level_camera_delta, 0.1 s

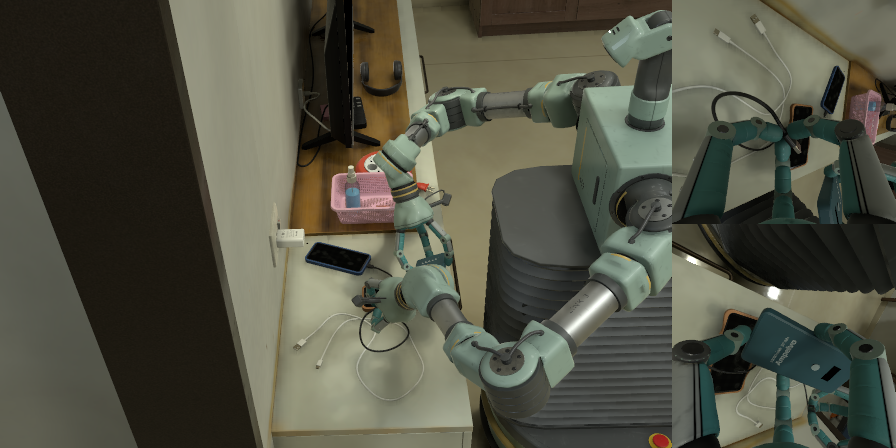R 129 1156 1271, 27 84 -47, -15 -45 -88, 76, tips 0 -49 146, 43 22 148, -36 19 148. L 10 1165 1143, -39 75 53, -52 -66 55, 6, tips 0 13 133, 8 -6 132, -8 -7 132. Base. Camera 1280, -4 63 77, 100 7 0

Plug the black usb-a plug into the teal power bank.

R502498492502519488485t500507499i485495498m516493497 L496496503499511510494t500496498i497503497m503504496 B500500500
